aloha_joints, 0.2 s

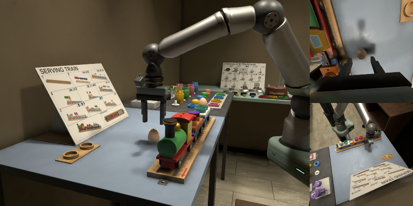R joints -18 37 -35 85 22 66 104, 611 -44 88, -1 1 -100, 82 -57 -1, 56. Torso joints 394. Camera 742 759 318, -16 -97 -20, -99 16 1
[-0.322, 0.642, -0.607, 1.480, 0.389, 1.148, 1.817, 0.51, 0.394]

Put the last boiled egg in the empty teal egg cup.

[-0.319, 0.647, -0.602, 1.497, 0.397, 1.122, 1.809, 0.51, 0.394]
